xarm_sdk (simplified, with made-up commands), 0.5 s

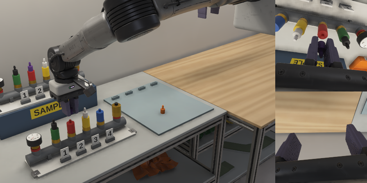R 380 -202 1057, 0 0 -100, 0 100 0, 94. L 378 590 905, 0 -1 -100, 16 99 -1, 16. Base. Camera -408 1152 1428, 60 -67 -44, -75 -66 -1
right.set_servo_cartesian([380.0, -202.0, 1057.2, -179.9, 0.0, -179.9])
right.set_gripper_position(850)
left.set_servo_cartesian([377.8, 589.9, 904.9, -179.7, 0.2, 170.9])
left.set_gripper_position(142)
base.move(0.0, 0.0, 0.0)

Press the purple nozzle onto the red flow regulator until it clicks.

right.set_servo_cartesian([379.9, -202.3, 1057.3, -179.9, 0.0, -179.9])
left.set_servo_cartesian([378.6, 593.3, 890.1, -179.7, 0.2, 170.7])
left.set_gripper_position(0)
base.move(0.0, -0.1, 0.0)
